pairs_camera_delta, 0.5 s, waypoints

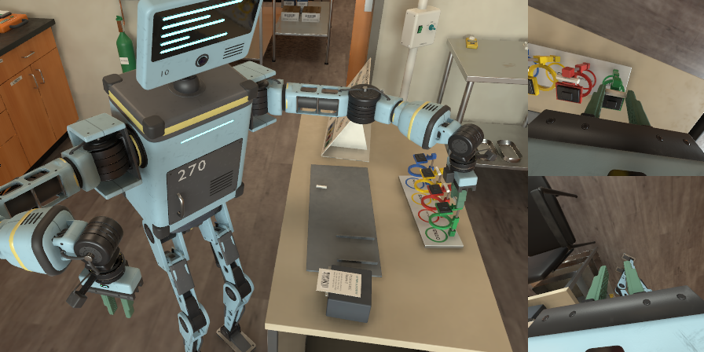R -310 288 927, 0 80 60, -98 -13 17, 29. L 574 68 1271, 16 79 59, -2 60 -80, 37. Base. Camera 992, -1 -80 -60

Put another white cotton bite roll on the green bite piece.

R: position x=+0 y=+0 z=+0 | L: position x=+1 y=+11 z=+9 rotation rx=+0.4 ry=-0.2 rz=+0.3 grip=-10 | base forward=+0 left=+0 turn_left=+0.0
